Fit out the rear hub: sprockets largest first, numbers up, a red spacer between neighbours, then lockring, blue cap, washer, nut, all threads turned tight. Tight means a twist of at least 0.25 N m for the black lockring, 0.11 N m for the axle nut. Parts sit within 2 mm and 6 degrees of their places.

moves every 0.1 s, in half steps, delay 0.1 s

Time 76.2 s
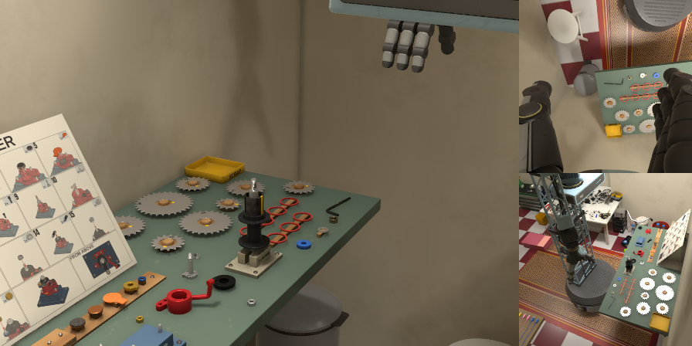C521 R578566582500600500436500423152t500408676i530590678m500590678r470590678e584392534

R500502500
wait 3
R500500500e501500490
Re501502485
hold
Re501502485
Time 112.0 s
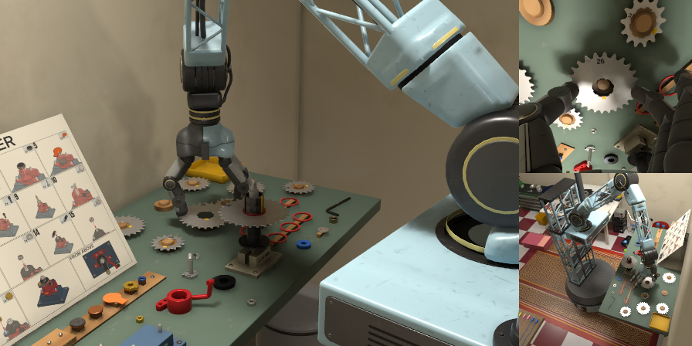C521 R471640571500600500600500507077t500449676i530601674m500549678r470608670e490490492

hold
hold
Ri500497501
R501498498
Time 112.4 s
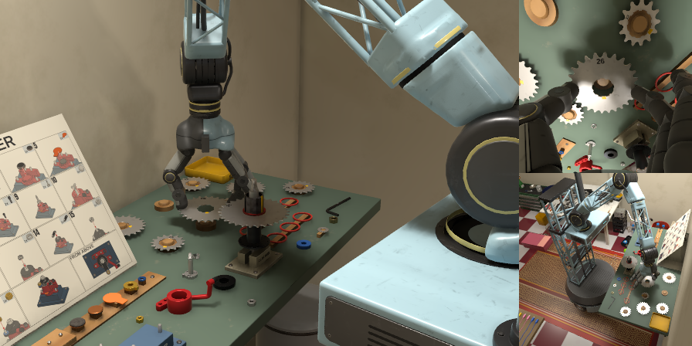C521 R471638571500600500600500507077t500449676i530599675m500549678r470606671e491488491

R501488496
R505476493i500498501
R513460481500490500500
R522448469498480499500
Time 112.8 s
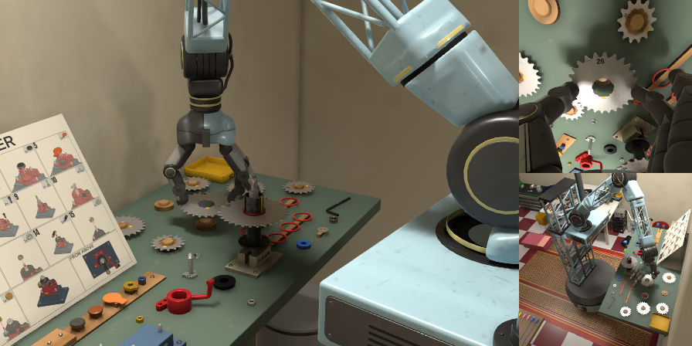C521 R472634570500600500600500507077t500449676i530595676m500549678r470606671e492486489

R527438459498474499500
R532434452499470497500
R534434446497468497500
R535436443496468499500
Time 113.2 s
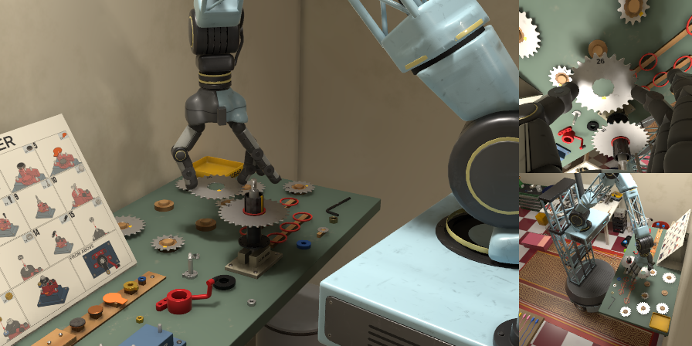C521 R478620561500600499596500528077t500449676i530595677m500549678r470606671e502474481

R535436443496470499500
R535436443497470497500
R535436444497470497500
R535440443497470497500
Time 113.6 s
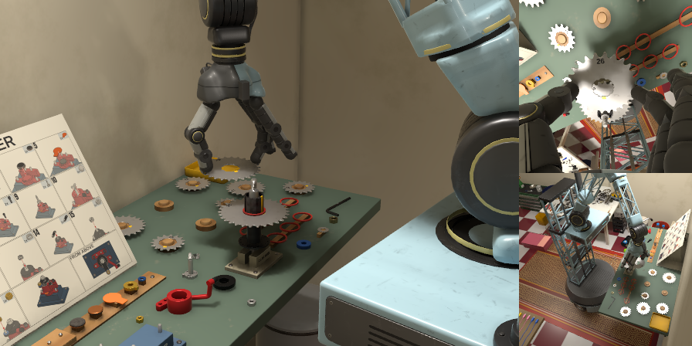C521 R486606548502600498587500549077t500449676i530595677m500549678r470606671e517462471

R539450439497468497500
R539470438497468497500
R529518453497470497500
R518564473497470497500
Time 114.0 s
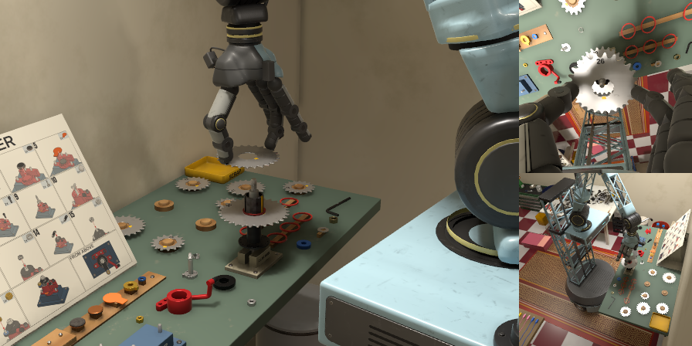C521 R494597536503600497574499568077t500449676i530595677m500549678r470606671e533453462

R504576489497472497500
R501562496497476497500
R503540499
R500524500500496500500
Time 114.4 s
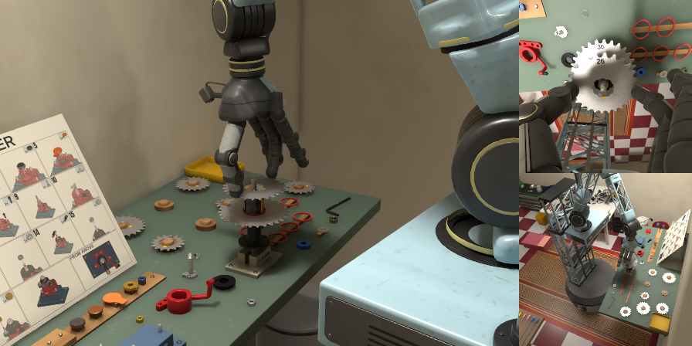C521 R496611533506600496559499581077t500449676i530595677m500549678r470606671e527456466

R500510500
hold
hold
hold
R500502500
